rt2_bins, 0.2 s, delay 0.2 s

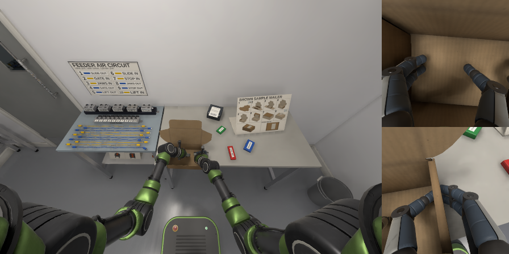R 572 -91 832, 71 -22 -67, -19 -98 12, 4, tips 0 -25 143, 12 -4 144, -12 -4 144. L 556 73 822, 34 2 -94, -5 -100 -4, 73, tips 0 45 145, 12 -44 147, -12 -46 147. Base. Head 0 52. Camera 100 -1 1737, 62 0 -79, 0 -100 0

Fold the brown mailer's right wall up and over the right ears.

0 128 128 128 128 128 128 255 128 128 128 128 128 128 128 128 128 128 128 128 128 128 128 88 128 128 128 128 128 128 128 129 128 128 128 128 128 128
